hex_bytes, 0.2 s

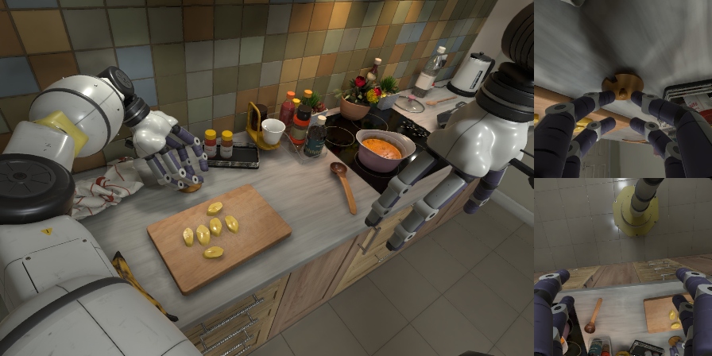R 382 421 405, 0 100 0, -88 0 -47, 202, tips 29 -117 235, 29 116 235, -29 116 235, -29 -116 235. L -148 682 724, 60 80 -2, 13 -7 99, 28, tips 29 27 235, 29 -27 234, -29 -27 234, -29 27 235. Camera 1637, 9 68 73, 99 -13 0

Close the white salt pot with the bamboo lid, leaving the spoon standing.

8008018008008008000008008008008008008008008008008008008008017FF7FF800800800E858007B68018008457FD80083B8008007C5800
